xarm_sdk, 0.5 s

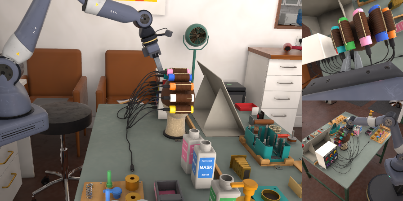R 530 -375 284, 25 -28 -93, -74 -67 0, 12. Base. Camera -439 -1042 545, 76 56 -32, 60 -80 4
arm.set_servo_cartesian([529.8, -374.9, 284.2, -179.7, -22.0, -48.1])
arm.set_gripper_position(94)
base.move(0.0, 0.0, 0.0)

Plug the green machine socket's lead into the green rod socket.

arm.set_servo_cartesian([536.0, -381.7, 284.9, -179.7, -22.9, -48.1])
arm.set_gripper_position(1)
base.move(-0.1, 0.1, 0.0)
